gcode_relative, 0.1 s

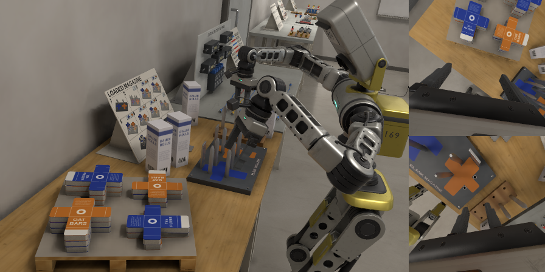R 448 -235 202, 0 1 -100, 80 -60 -1, 36. L 416 382 266, 35 13 -93, 34 -94 0, 110. Base. Camera 358 1423 771, 13 -91 -40, -98 -18 9

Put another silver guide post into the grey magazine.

T1 G91 G1 X4.2 Y-22.4 Z-0.1
